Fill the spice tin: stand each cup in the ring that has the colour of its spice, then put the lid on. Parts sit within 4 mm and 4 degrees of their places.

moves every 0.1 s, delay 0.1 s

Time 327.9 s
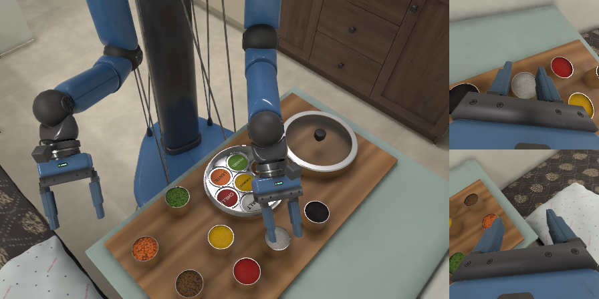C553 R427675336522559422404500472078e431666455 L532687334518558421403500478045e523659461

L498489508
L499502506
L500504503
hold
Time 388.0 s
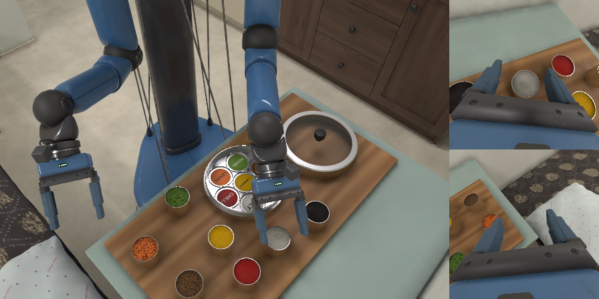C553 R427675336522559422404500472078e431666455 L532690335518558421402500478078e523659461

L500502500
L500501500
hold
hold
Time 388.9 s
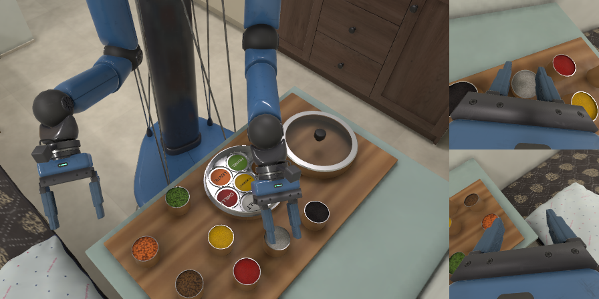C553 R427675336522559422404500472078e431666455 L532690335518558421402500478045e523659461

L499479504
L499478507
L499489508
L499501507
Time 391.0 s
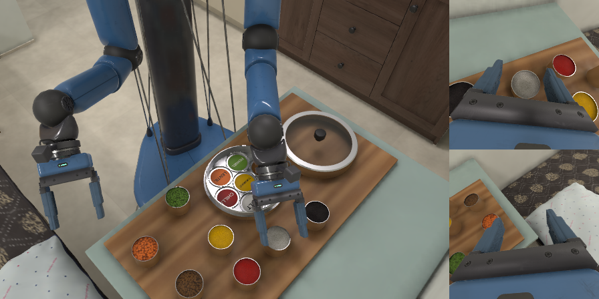C553 R427675336522559422404500472078e431666455 L532691334518558421403500478068e523659461

hold
hold
L500492500
L500484501500500500533
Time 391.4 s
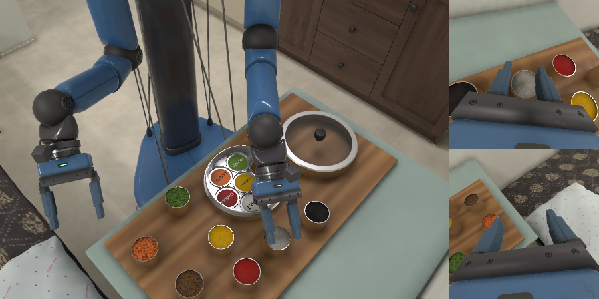C553 R427675336522559422404500472078e431666455 L532691334518558421403500478045e523659461

L499479504
L499479508
L499489508
L499501506
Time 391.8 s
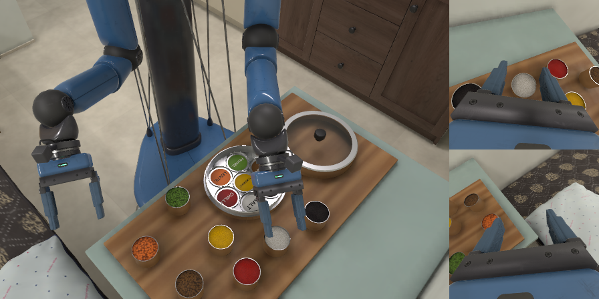C553 R427675336522559422404500472078e431666455 L531682336518558421402500478067e523659462

L499504503
hold
hold
hold
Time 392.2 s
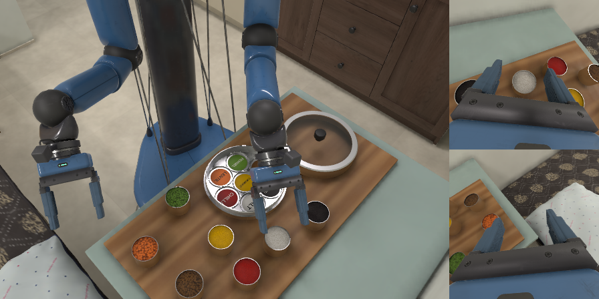C553 R427675336522559422404500472078e431666455 L531683338518558421402500478078e523660464

L501506498
L501512495
L501514494
L501513494
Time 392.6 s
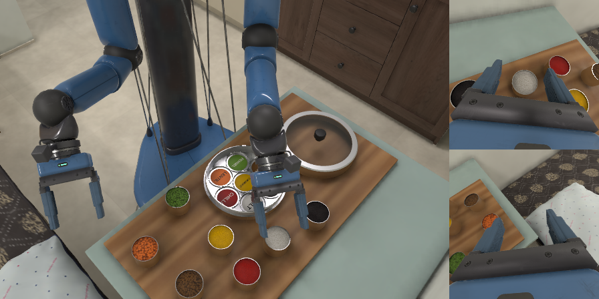C553 R427675336522559422404500472078e431666455 L531686336518558421403500478078e523659463

L501509495
L501505497500500500467
L500503499
L500503500
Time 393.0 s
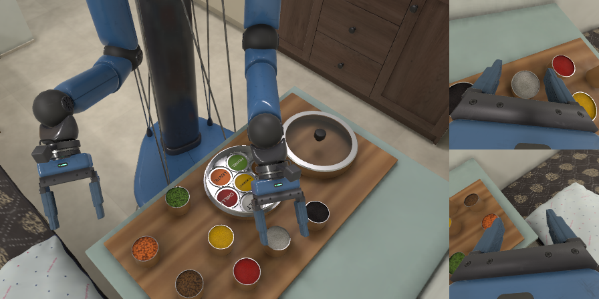C553 R427675336522559422404500472078e431666455 L532690334518558421403500478078e523659461

L500501500
hold
hold
hold
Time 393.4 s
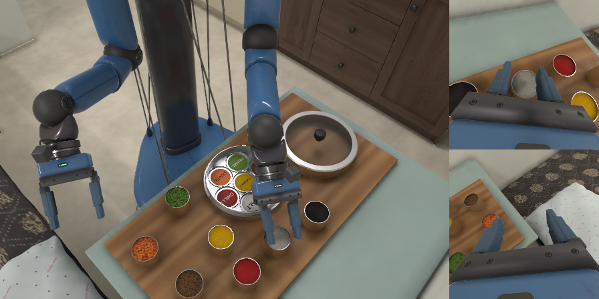C553 R427675336522559422404500472078e431666455 L532691334518558421403500478045e523659461

hold
hold
L500492501
L500484501500500500533
L499479504
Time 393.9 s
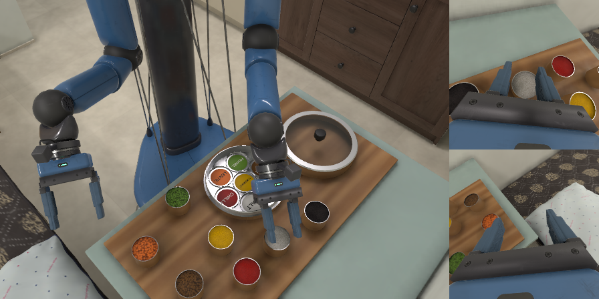C553 R427675336522559422404500472078e431666455 L532688335518558421403500478045e523659461

L498478507
L498489508
L499501507
L500504503
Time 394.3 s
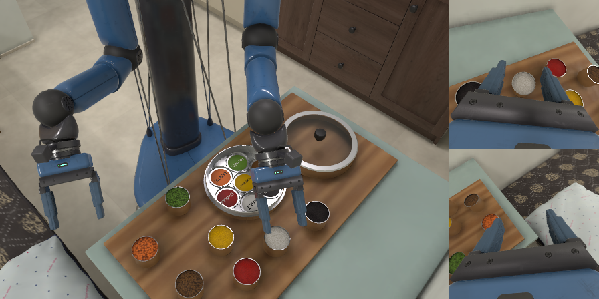C553 R427675336522559422404500472078e431666455 L531682337518558421402500478072e523659463

hold
L500500500
hold
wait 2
L501507497
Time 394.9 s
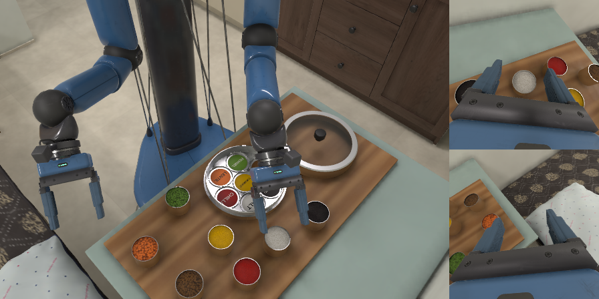C553 R427675336522559422404500472078e431666455 L531683338518558421403500478078e523660464

L501513495
L501514494
L501512494
L501509496
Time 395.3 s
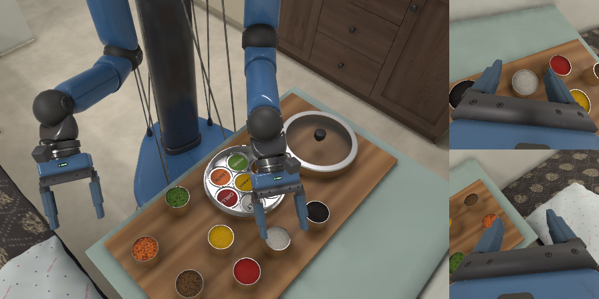C553 R427675336522559422404500472078e431666455 L531687336518558421403501478078e523659462

L500506498500500501467
L500503499
L500502499
hold
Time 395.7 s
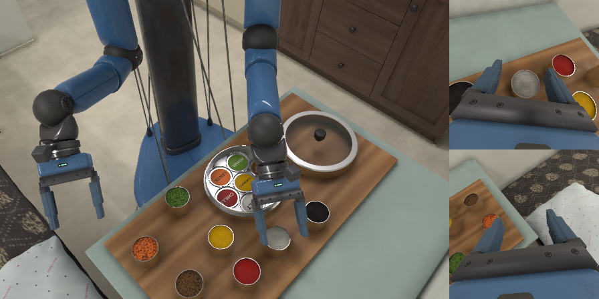C553 R427675336522559422404500472078e431666455 L532690335518558421403500478078e523659461

L500500500
hold
hold
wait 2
L500492500
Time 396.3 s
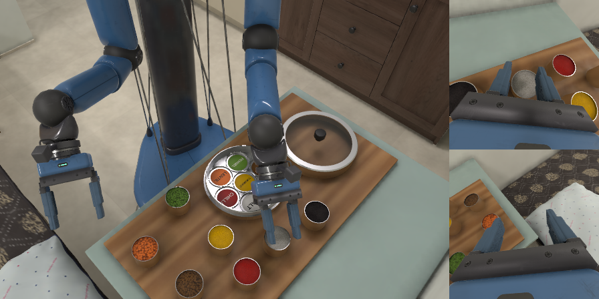C553 R427675336522559422404500472078e431666455 L532691334518558421403500478045e523659461

L500484501500500500533
L499478504
L498478508
L498489508
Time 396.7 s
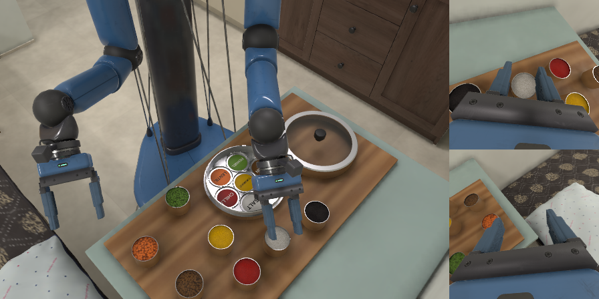C553 R427675336522559422404500472078e431666455 L532685335518558421403500478045e523659461

L499501506
L500504503
L500502501
hold
